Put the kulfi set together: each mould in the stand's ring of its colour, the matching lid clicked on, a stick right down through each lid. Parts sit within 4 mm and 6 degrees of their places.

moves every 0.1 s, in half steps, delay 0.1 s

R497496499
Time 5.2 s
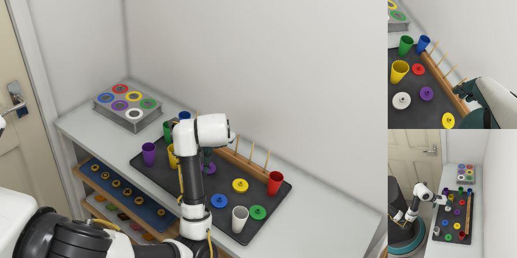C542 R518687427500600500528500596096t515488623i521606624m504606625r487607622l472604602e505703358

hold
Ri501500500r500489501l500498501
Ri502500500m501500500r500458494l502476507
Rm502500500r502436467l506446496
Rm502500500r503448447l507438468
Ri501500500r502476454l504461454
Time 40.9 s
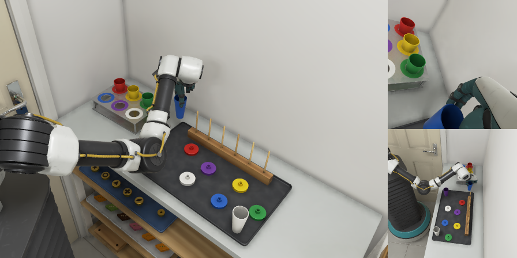C542 R491697511500600500484500599039t515520624i524573625m507574625r490540562l479540556e467677420

R403460538500492500500t500510498i499494499m500494498r500501497l500501498
R397474539498492501500r500501497l500501498
R395484540500492500500
R397492539500490500500m499495499r500501498l500501498
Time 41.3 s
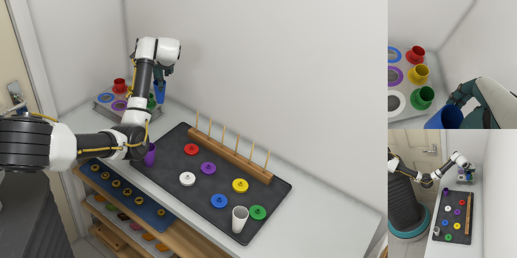C542 R470690520500600500479500598038t515520624i524573625m507574625r490541558l478541553e452677431

R395496540500490500500
R395496540500492500500
R395498540500492500500i500495499m500495499r500501499
R397500539502492499500
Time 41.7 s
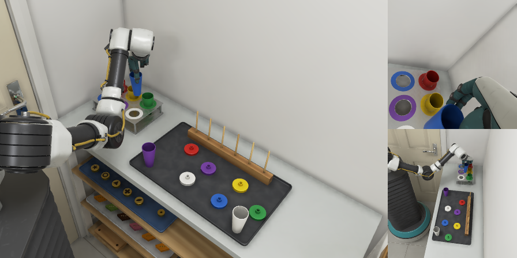C542 R448690530500600499472501596038t515520624i523573625m506574625r490541557l478541551e434675440

R395504540502492499500
R400516537500492500500
R410528533500492500500
R437540524
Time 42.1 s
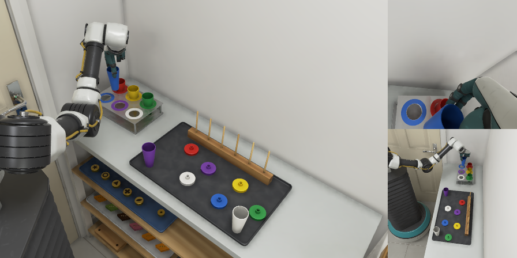C542 R426693539500600499466501594038t515520624i524573625m506574625r490542556l478541551e419671445

R464540511503498501500t500512498m500494499r499501499
R487526501
hold
hold
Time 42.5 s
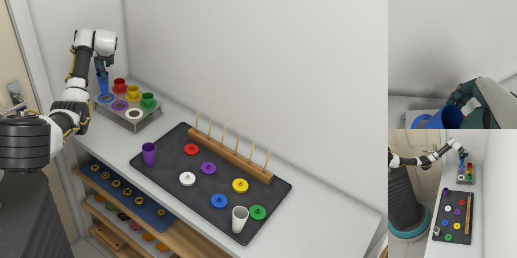C542 R419700542500600500464500593038t515520624i524573625m506574625r490543556l478542551e416671444

hold
R499520498
R500544500
R499564498
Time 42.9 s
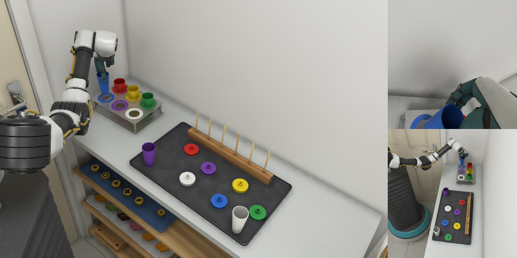C542 R419702542500600500464500593038t514520624i524573625m506574625r490543556l478542551e417672444

R499568498
R498556497
R499534498t501509499m500495499
R498516497t500503500i500499500m500498500
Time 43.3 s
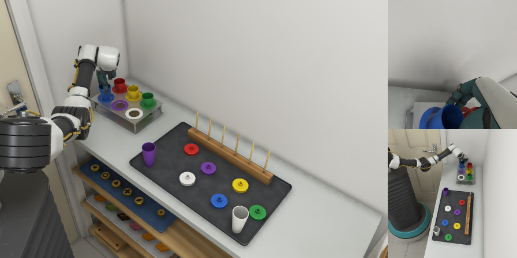C542 R419717542500600500464500593038t514520624i524573625m506574625r490543556l478542551e417675442

R498504497t500499500i500501500m500501500
Rt500497500i500504500m500503500
Rt500495500i500505500m500505500
Rt500492500i500508500m500508500r500499504l500499502
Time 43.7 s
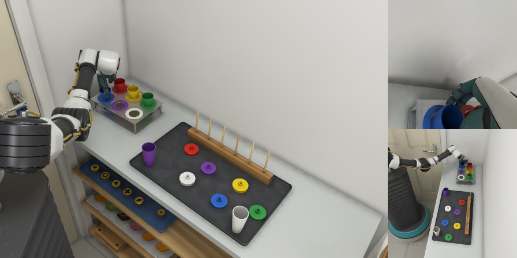C542 R419719542500600500464500593043t514518624i524575625m506576626r490543556l478542551e417675442

Rt500494500m500506500r500499503l501498505
R497494499r500498507l500499504
R499480498r500499504
R500460496t501500500l501499503
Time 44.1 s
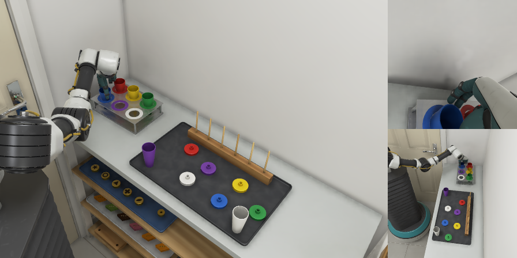C542 R419719542500600500464500593056t514511624i524582625m506582626r490541561l478540555e417675442

R518450484500508500500r500500502
R543452468499520498500l501499503
R561466459499528498500r500500502
R565480457500530500500r500500502l500500502
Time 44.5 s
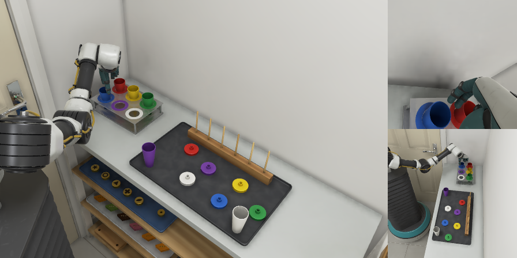C542 R426709538501600500474500597056t515511624i524582625m506582626r490541564l479539558e420680438

R568490454498530501500
R568492454498530501500
R558494461500524500500r500500501
R543496468500518500500
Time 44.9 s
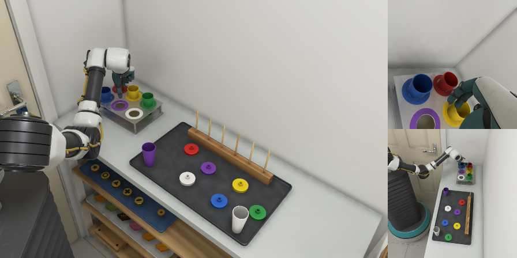C542 R441708528500600500496500600056t515511624i524582625m506582626r490541566l478539560e427687431

R523496481499510498500
hold
R497496499
hold
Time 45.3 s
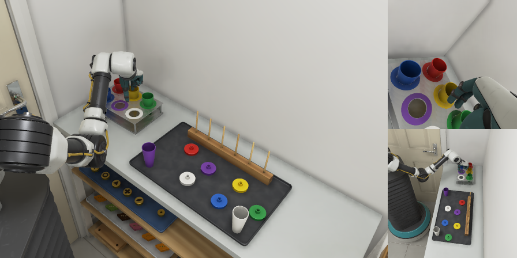C542 R446708525500600500503500600056t515511624i524582625m506582626r490541566l478539560e429688429

hold
B498498495
B493494484
B487490471
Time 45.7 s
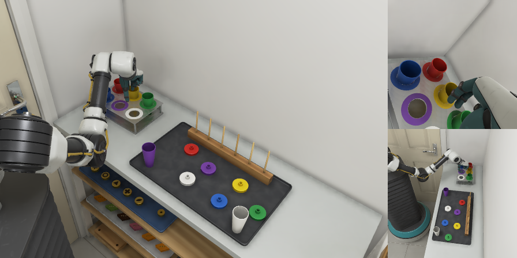C542 R447708524500600499504501600056t515511624i524582625m506582626r490541566l478539560e431688427

B481486460
B476482450
B471479439
B468477432
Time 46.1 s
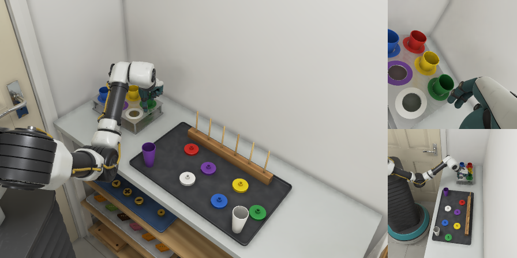C542 R474708503500600499517500599056t515511624i524582625m506582626r490541566l478539560e446689407

B465475428
B464475427
B465475426
B466476428
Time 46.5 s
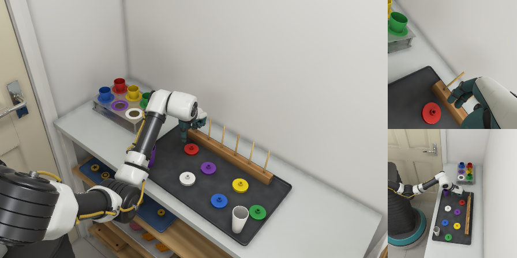C542 R510708461500600500538500592056t515511624i524582625m506582626r490541566l478539560e461688374

B467477432
B471479439
B475482446
B480485457
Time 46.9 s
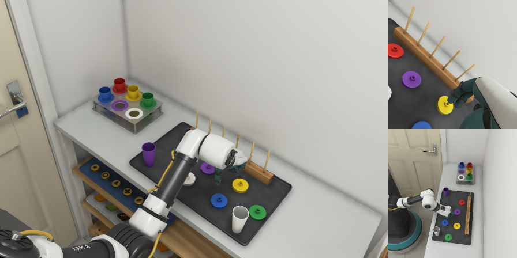C542 R534707418500600500556500583056t515511624i524582625m506582626r490541566l478539560e468688344

B486489469
R498498504 B492494482
hold
hold
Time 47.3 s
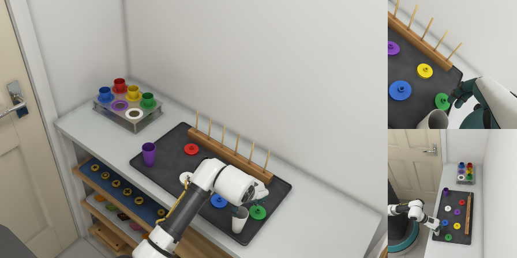C542 R541707398500600500563500578056t515511624i524582625m506582626r490541566l478539560e469688334

hold
hold
hold
hold
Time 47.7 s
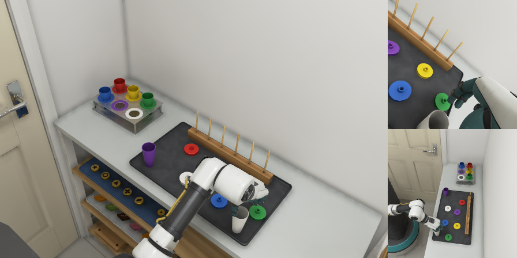C542 R541708400500600499563501578056t515511624i524582625m506582626r490541566l478539560e470688334

hold
hold
hold
hold
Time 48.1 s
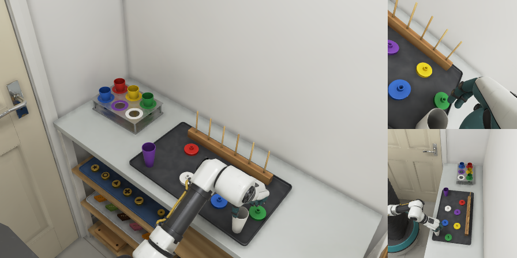C542 R541708399500600500563500578056t515511624i524582625m506582626r490541566l478539560e470688334

R498510504
R498526508
R498538508
R498540504t500501500i500499500m500499500
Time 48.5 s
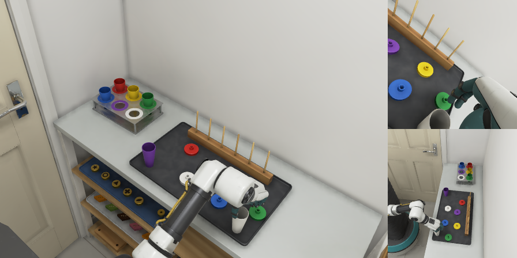C542 R541712401500600499563501578056t515511624i524582625m506582626r490541566l478539560e469689334

R497534499t500506500i499497500m500497499r500500499l501500499
R497522499t500505500i500495500m500495500r500499500l501500500
R497512499t500501500i500498500m500498500
R497504499t500505500i500497500m500497500r500500499l500500499
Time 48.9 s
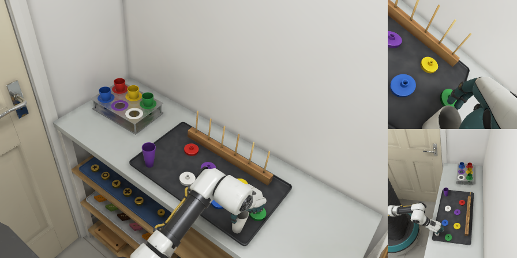C542 R541719401500600499563501578048t515516624i524579625m506579625r490540566l479539559e467690333

Rt500504500i500495500m500495500r500501500l500501500
hold
Rt500504500i500495500m500495500r500500501l500500501
Rt499500500i499500500m500499500
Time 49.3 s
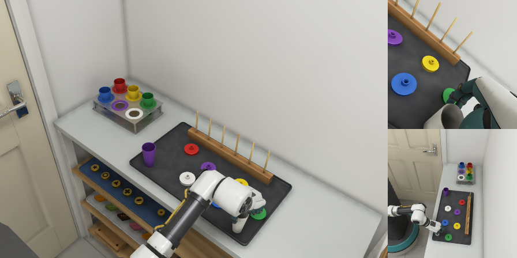C542 R541720401500600500563500578041t515518625i524574625m506574626r490541566l479540560e467690333

R497492499t500505499i500498499m500498499r500500499l500500499
R497478499t501510498i499497499m500497498r500500497l501500497
R497458502502500499500t501512498i500495499m500495498
R496438509r500500497l501501497
